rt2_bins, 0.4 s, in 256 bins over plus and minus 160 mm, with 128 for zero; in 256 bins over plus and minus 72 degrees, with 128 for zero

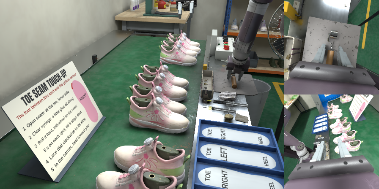R 505 -274 316, -5 87 -50, 99 -1 -11, 40. L 248 -284 27, -1 -49 -87, -100 4 -1, 40. Base. Camera 448 915 512, 19 -87 -46, -98 -21 0

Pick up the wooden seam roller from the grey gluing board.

0 128 128 128 128 128 128 147 128 128 122 128 128 128 146 128 128 128
